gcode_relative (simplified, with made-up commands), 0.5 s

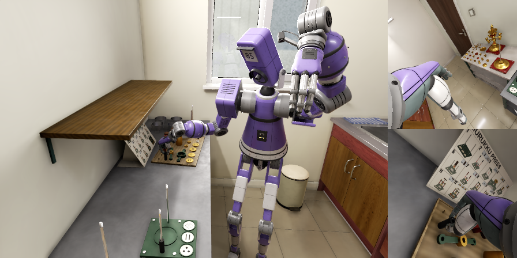R 81 -593 64, -17 -5 -98, 9 -100 3, 6, tips 15 30 124, 16 58 125, 7 43 67, -10 41 59. L 586 121 620, 0 0 -100, -100 0 0, 96, tips 15 12 123, 21 -106 124, 4 -106 125, -13 -107 122. Base. Camera 1240 104 783, -85 -36 -38, -39 92 0

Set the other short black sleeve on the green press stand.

T1 G91 G1 X24.4 Y6.8 Z47.3 A0.6 B0.0 C3.5 S0.0
T1 M100 (middle) 0.1 1.1 -3.2
T1 M100 (ring) 0.0 1.6 -1.9
